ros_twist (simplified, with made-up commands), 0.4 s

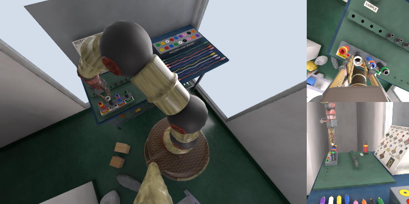R 509 271 1007, 1 0 -100, 49 -87 0, 30. Camera 29 166 1736, 36 -20 -91, -48 -88 0

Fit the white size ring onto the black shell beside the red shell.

twist: {linear: {x: 0.001, y: 0.001, z: -0.022}, angular: {x: 0.01, y: 0.00, z: 0.00}}
gripper: {position: 0.021}
